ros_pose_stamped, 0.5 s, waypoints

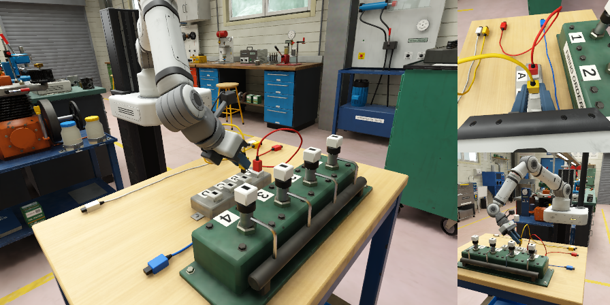R 621 -142 91, 2 69 -72, 100 -2 1, 20. Base. Camera 1015 -578 357, -65 66 -38, 72 69 -5
pose: {position: {x: 0.6208, y: -0.1422, z: 0.0910}, orientation: {x: -0.661, y: -0.650, z: -0.269, w: 0.260}}
gripper: {position: 0.0198}
base: {forward: 0.0000, left: 0.0000, turn_left: 0.000}

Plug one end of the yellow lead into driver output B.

pose: {position: {x: 0.6215, y: -0.1430, z: 0.0893}, orientation: {x: -0.645, y: -0.634, z: -0.307, w: 0.297}}
gripper: {position: 0.0000}
base: {forward: 0.0000, left: -0.0001, turn_left: 0.000}
